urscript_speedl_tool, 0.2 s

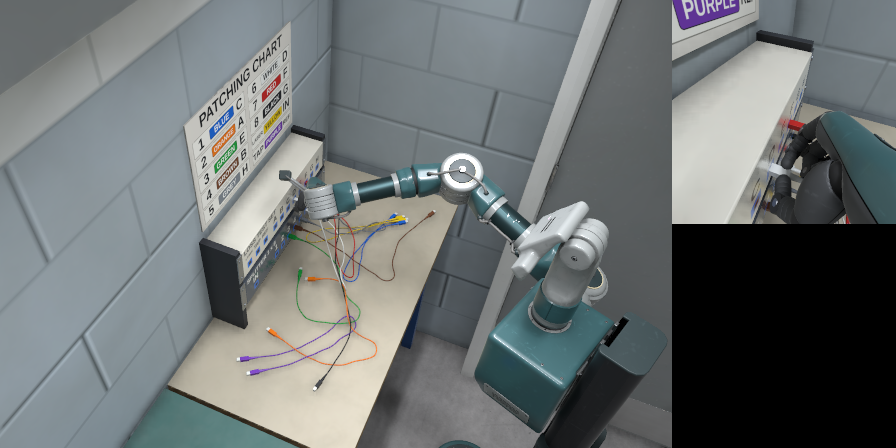R -56 1136 1165, -45 86 26, 39 -8 92, 0, tips 17 36 107, 19 56 108, 6 45 63, -11 43 56, -22 42 51. Base. Camera 1345, 3 72 69, 100 -4 0

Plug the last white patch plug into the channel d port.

speedl(in_tool([-0.008, 0.001, 0.002, 0.00, 0.00, 0.00]), a=5)
rq_move(255)
set_thumb([0.000, 0.000, 0.000])
set_index([0.000, 0.000, 0.000])
set_middle([0.000, 0.000, 0.000])
set_ring([0.000, 0.000, 0.000])
set_little([0.000, 0.000, 0.000])
set_base([0.000, 0.000, 0.00])
